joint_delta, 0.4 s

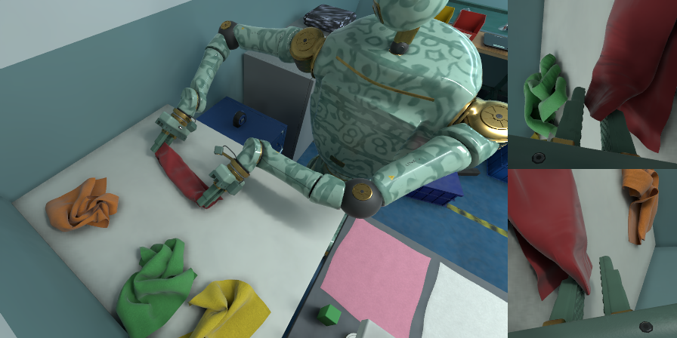R joints 66 83 -75 106 23 -24 -10, 604 -449 810, 86 6 -51, 51 -2 86, 17. L joints 84 -14 -95 70 36 -89 29, 615 -178 812, 86 -15 -50, -50 2 -87, 17. Torso joints 191. Base. Camera 761 140 1405, -45 -41 -79, -71 71 4

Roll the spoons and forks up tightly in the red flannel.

R522546482478571572402508 L509573510619526440524508 B500500500
